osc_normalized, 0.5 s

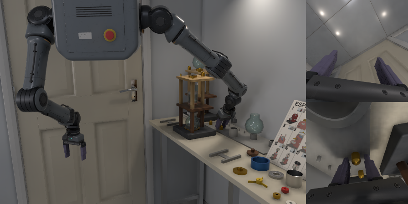R 443 -592 829, 45 21 -87, -42 91 0, 37. L 200 215 746, 0 0 -100, 34 94 0, 94. Base. Camera -1199 -258 1357, 97 4 -22, 3 -100 -2

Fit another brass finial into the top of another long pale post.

[0.001, -0.001, -0.003, 0.000, 0.000, 0.000, 1.00, 0.000, 0.000, 0.000, 0.000, 0.000, 0.000, -1.00, 0.000, 0.000, 0.000]
